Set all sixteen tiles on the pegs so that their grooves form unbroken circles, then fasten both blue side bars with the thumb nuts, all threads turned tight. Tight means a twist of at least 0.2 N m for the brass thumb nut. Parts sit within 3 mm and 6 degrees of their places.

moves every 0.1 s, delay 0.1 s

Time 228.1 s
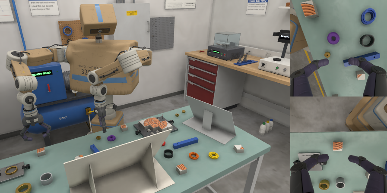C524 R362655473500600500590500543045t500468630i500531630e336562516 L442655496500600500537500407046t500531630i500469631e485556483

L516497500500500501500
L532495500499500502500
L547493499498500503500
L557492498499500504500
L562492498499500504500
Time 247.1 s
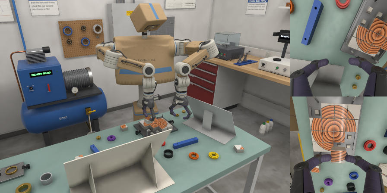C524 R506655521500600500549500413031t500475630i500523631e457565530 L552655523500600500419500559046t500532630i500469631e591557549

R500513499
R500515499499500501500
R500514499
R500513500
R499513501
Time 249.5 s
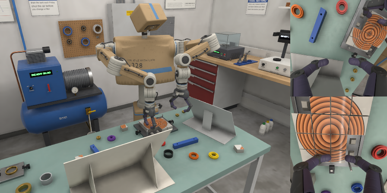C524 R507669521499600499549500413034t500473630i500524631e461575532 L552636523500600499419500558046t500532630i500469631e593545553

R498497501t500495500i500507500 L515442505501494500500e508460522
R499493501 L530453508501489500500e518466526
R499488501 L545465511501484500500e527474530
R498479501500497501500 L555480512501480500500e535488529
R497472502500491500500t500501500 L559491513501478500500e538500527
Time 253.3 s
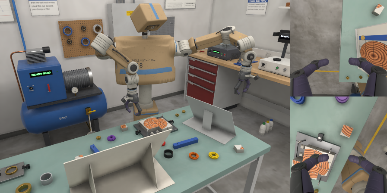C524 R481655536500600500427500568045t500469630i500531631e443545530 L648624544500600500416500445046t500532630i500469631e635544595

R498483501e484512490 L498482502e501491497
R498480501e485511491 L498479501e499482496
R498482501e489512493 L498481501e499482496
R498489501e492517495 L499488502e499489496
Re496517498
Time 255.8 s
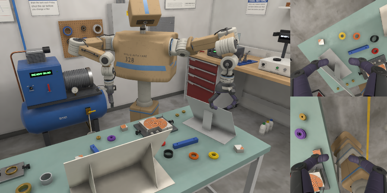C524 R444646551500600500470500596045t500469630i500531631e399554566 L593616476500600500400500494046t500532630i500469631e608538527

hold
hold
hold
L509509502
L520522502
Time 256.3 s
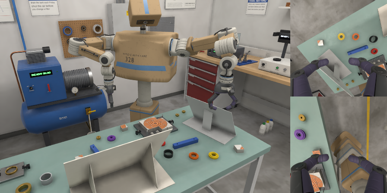C524 R444646551500600500470500596045t500469630i500531631e399554565 L594616476500600499400500494046t500532630i500469631e608539527

L531534503500499500500
L536540502
L538542502
L538542502499499499500e505529498
L537540503e503531497
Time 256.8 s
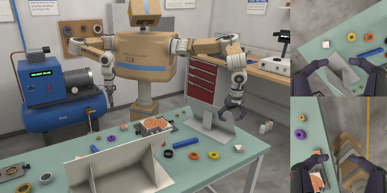C524 R445646551500600500470500596045t500469630i500531631e399554565 L612637476500600501400500493046t500532630i500469631e613551527

L536538503e498527494
L528530502e494521493
L520521502e494517493
L510510502
hold
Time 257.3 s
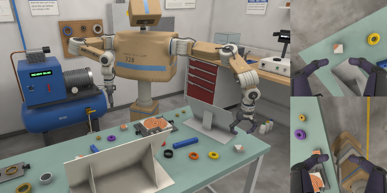C524 R444646551500600500470500596045t500469630i500531631e398554566 L627654477500600500400500492046t500532630i500469631e611561525

hold
L499498502
hold
L499498502500499500500
hold
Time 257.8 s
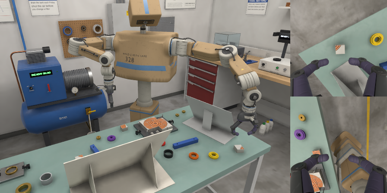C524 R444646551500600500470500596045t500469630i500531631e398554565 L627654477500600500400500492046t500532630i500469631e611561525

hold
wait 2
L498498502
L497498501
hold
L499498502
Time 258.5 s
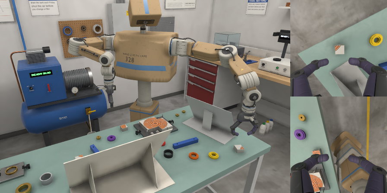C524 R444646551500600500470500596045t500469630i500531631e398554565 L627654477500600500400500491046t500532630i500469631e611561525

hold
L499500503
L497512503
L496524503
L497527503
L498526502
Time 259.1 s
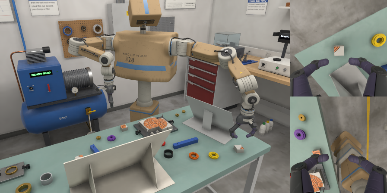C524 R444646551500600500470500596045t500469630i500531631e398554565 L626663477501600500400501491046t500532630i500469631e609566523

L498521502
L499515502499499500500
L499510502
L499507503
L499505502
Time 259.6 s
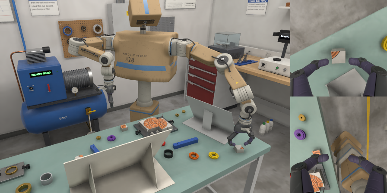C524 R444646551500600500470500596045t500469630i500531631e398554566 L626672477500600500400500490046t500532630i500469631e606572522

L499503502
L499501502
hold
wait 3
Lt500497500i500505500
hold
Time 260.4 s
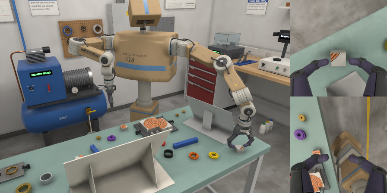C524 R444646551500600500470500596045t500469630i500531631e398554565 L626674477500600500400500490046t500532630i500469631e606573522

Lt500495500i500505500
Lt500494500i500505500
Li500505500
Li500505500
Lt500501500i500501500
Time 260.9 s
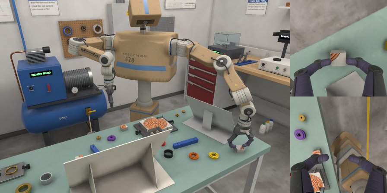C524 R444646551500600500470500596045t500469630i500531631e399554565 L626674477500600500400500490032t500524630i500476631e606573522

Lt500500499i500504498
L499498502t500499499i500505498
Lt500497499i500507498
R499499504500492500500e501493500 L499494502t500496499i500507498
R497499507500479500500e503487500 L499489502t500495498i500508497
R494499511500464500500e499488502 L499480503t500494497i500509496
R492500514500452500500 L498470503t500493497i500510496
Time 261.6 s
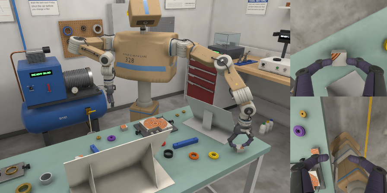C524 R444646553499600500450500587045t500469630i500531631e399550566 L626671477500600500400500490031t500526630i500478631e607570523

R491501516500446500500 L490464502500494500500i500511495
R491500517500442500500e491500505 L476457499500483501500
R491500516500443499500e491500506 L460462497501472501500
R492500516500442499500 L447471495501463500500
R492500515500444500500 L442475495501459500500
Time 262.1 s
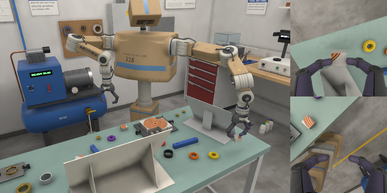C524 R439647560500600500400500504045t500469630i500531631e394549569 L614653475500600499408500462031t500525630i500478631e611560525

R492500515500445500500 L443469496501460501500
R493500514500453500500 L448463497501463501500e482480487
R494500512500464500500 L452458499501465500500e479471487
R496499508500476500500 L453455499501466500500e475467487
R499499504500490500500 L454456499501468501500e472468488
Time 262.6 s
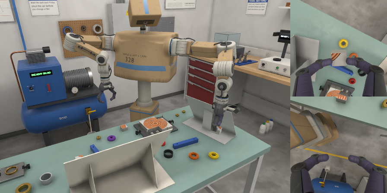C524 R435647567500600500433500425045t500469630i500531631e391548571 L583633472500600500460500408031t500525630i500478631e603549520

L454455498500468501500e468467489
R500499501 L455455499501467500500e464465492
L454455499501467500500e460466494
L456457499501469500500e457468496
L462463500500473500500e462473499
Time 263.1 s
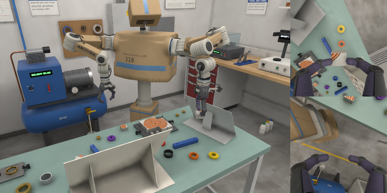C524 R436647567500600500435500424045t500469630i500531631e391548571 L561612470500600500513500401031t500525630i500478631e585530516

L472472500500480500500e470481501
L482482501500487501500e478489500
L493492501500494501500
hold
L500498502
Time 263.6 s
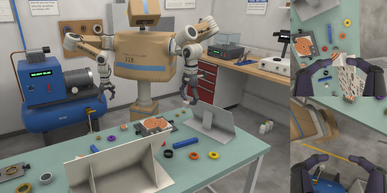C524 R435647567500600500435500424045t500469630i500531631e391548571 L551602469500600500539500408031t500525630i500478631e577525517

hold
hold
hold
R498500502 L501499502
hold
hold
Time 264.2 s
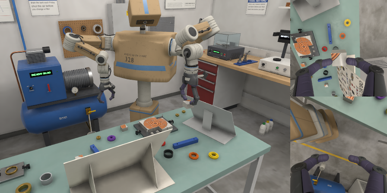C524 R435648567500600500435500424045t500469630i500531631e391548571 L551602469500600500539500408031t500525630i500478631e578525517

hold
B500499501
B500498507
B500496515
B499493524
B499490532
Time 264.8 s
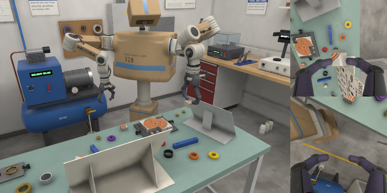C524 R436648564500600500439500421045t500469630i500531631e391548567 L557602473500600500543500410031t500525630i500478631e580525521

B499489539
B499487548
B498484555
B498482561
B499481566
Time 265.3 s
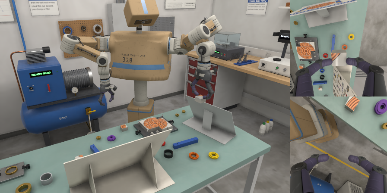C524 R438648557500600500453500412045t500469630i500531631e393548551 L573602488500600500558500419031t500525630i500478631e588525541

B499479572
B498478575
B498477579
B499476582
B499476582
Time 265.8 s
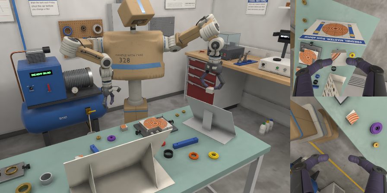C524 R444648547500600500480500402045t500469630i500531631e403548528 L593602518500600500579500438031t500525630i500478631e592525573

B499476583
B499476583
B498476583
B498476582
B499477578
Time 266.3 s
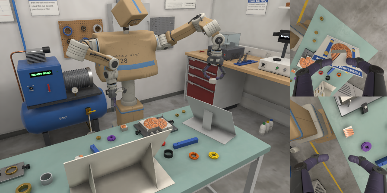C524 R454648537500600500514500401045t500469630i500531631e420548508 L604602560500600499595500468031t500525630i500478631e587525608

B499478575
B499480571
B499481567
B498483561
B498485553
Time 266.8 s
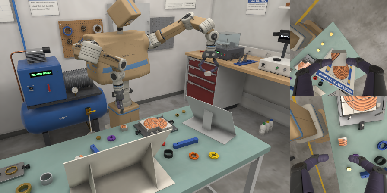C524 R464648532500600500538500408045t500469630i500531631e439548495 L604602591500600500600500493031t500525630i500478631e574525635

B499486547
B499488539
B499491531
Lt500492496 B499493524
B500495516
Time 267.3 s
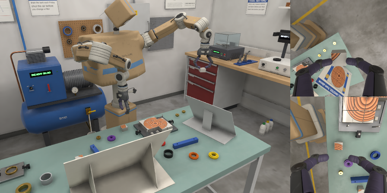C524 R469648530500600500549500413045t500469630i500531631e450548490 L601602606500600500600500505031t500525630i500478631e565525647

hold
hold
hold
hold
hold
R498501500e497507496 L498500500
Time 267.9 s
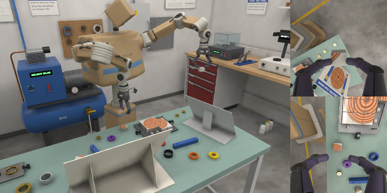C524 R470648530500600500550500413045t500469630i500531631e451548490 L600602607500600500600500506031t500525630i500477631e564525648

R498506500e494525493 L498506500e505517496
R499513500e493541491 L498513500e505525497
R499517500e493546493 L497516501e502524496
R499515500e494543495 L497513500e500517496
R498507500e495531497 L497505500e500508496
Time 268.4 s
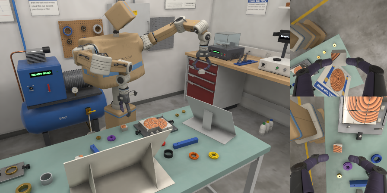C524 R470654530500600500550501413045t500469630i500531631e448567486 L601609607500600500600500506031t500525630i500477631e565534649

R498501500e497517499
hold
hold
hold
hold
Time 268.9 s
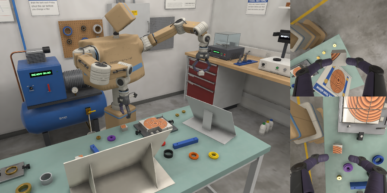C524 R470655530500600500550500413045t500469630i500531631e447571486 L600610607500600500600500506031t500525630i500477631e566534649

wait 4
R499499501
hold
hold
hold
R494512500e499501499
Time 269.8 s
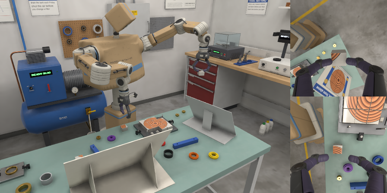C524 R470655530500600500550500413045t500469630i500531631e448571486 L600610607500600500600500506031t500525630i500477631e566534649

R490525499e499505500
R491529498e499508500
R494526499e501506501
R496521500e502505502
R498515500
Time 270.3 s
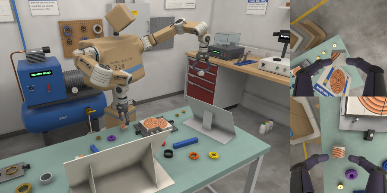C524 R467670530500600500550500413045t500469630i500531631e449574487 L600609607500600500600500506031t500525630i500477631e565534649

R498511500
R498509500
R498506500
R498504500
R499502500
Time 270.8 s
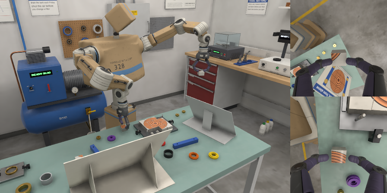C524 R467674530500600500550500413045t500469630i500531631e448578487 L600609607500600500600500506031t500525630i500477631e565534649

hold
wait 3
Rt500503500i500495500
hold
Rt500505500i500495500
Rt500506500i500495500
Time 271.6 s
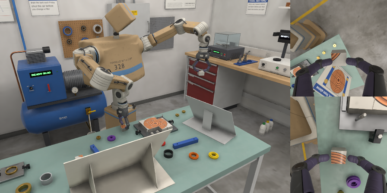C524 R467674530500600500550500413039t500471630i500527631e448578487 L600610607500600500600500506031t500525630i500477631e565534649

Ri500495500
Ri500495500
Rt500499499i500498499
Rt500501498i500494497
R498497501 L492502496500496500500
R498491501t500504499 L481508488500488500500e499500496
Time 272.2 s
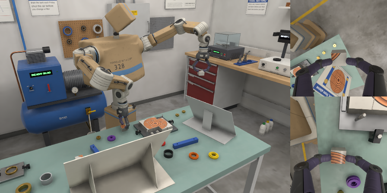C524 R467674530500600500550500413031t500474630i500523630e448578487 L600610607500600500600500507031t500525630i500477631e566535649

R499482500i500494498 L469515480500479500500e498499494
R499473500t500505498i500493498 L458520473500471500500e499501489
R508467497500509500500t500506497i500492497 L453523469500468500500e501506483
R524464492500523500500t500507497i500491496e506463503 L452524468500467501500e502511477
R541469488500537500500i500490496e511464508 L451525467499466501500e501514472
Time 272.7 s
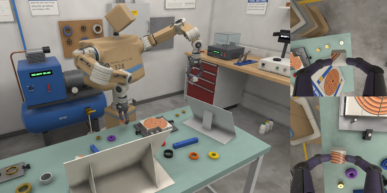C524 R470662529501600500541500409031t500475630i500523631e449566487 L582620594501600501587499550031t500525630i500477631e566536642

R552480485500546501500t500508497i500489495 L451525467499465501500
R556490484500551500500 L452525468499465501500
R557496484500553500500 L452525468499466500500
R555499484500552500500e526503522 L451525468499466500500
R552499484499549499500e528501528 L452524468499466501500
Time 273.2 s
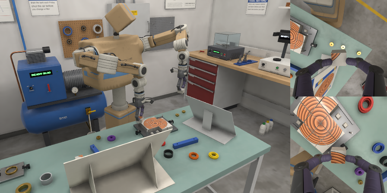C524 R499655521499600501454500411031t500475630i500523631e460562496 L557635576501600500540499592031t500525630i500477631e563546623

R545499486498542499500 L453524468499466501500e478516457
R535499489499533499500 L452525468500466500500e473517456
R522499494499521499500 L453523469500467500500e471521459
R508499497499509499500 L455522471499468500500
L461520474499472500500
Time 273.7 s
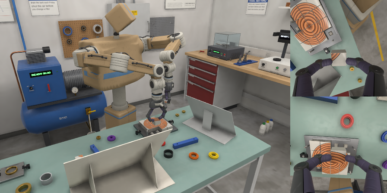C524 R518655516499600500412500453031t500475630i500523631e469564507 L533649558500600501479499598031t500525630i500477631e550557601

L469515480499479500500
L481509488499487500500
L492503496499494500500
R499499502
hold
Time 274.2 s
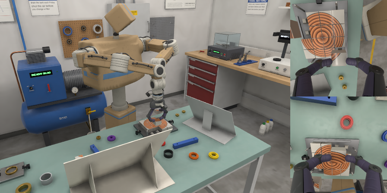C524 R518654515500600500412500453031t500475631i500523631e469564507 L521655550500600500453500588031t500525630i500477631e543563594

hold
hold
hold
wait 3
L501498503
R499498502
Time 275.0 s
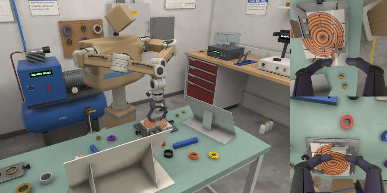C524 R518655515500600500412500453031t500475631i500523631e469564507 L522655550500600500453500588031t500525630i500477631e543563594

hold
L500499502
hold
R499499501
R499503501 L499503503
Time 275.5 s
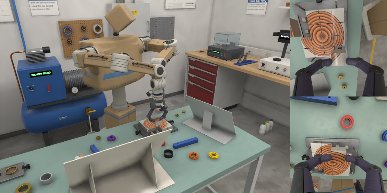C524 R518655516500600500412500453031t500475631i500523631e469564507 L522655551500600500453500588031t500525630i500477631e544563595

R500510501 L500511505500499500500
R501514500 L500515507
R501514501500499499500 L500514507500498500500
R499513501 L500513505
R498514501 L500514503
